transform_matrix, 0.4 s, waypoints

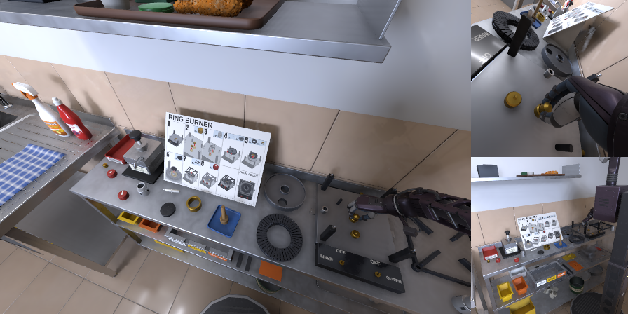R 440 -413 52, 0 0 -100, 52 85 -1, 12, tips 12 26 104, 20 50 105, 5 50 105, -8 34 48, -18 34 43. Base. Camera 130 0 682, 67 4 -74, 5 -100 0
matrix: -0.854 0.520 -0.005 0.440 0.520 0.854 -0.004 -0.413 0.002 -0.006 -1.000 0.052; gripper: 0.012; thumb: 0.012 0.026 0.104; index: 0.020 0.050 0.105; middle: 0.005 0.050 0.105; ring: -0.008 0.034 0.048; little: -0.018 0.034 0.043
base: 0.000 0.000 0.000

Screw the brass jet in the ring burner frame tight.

matrix: -0.070 0.998 0.002 0.441 0.998 0.070 0.001 -0.412 0.000 0.002 -1.000 0.052; gripper: 0.000; thumb: 0.015 0.041 0.099; index: 0.018 0.044 0.102; middle: 0.005 0.045 0.102; ring: -0.008 0.036 0.047; little: -0.018 0.035 0.043
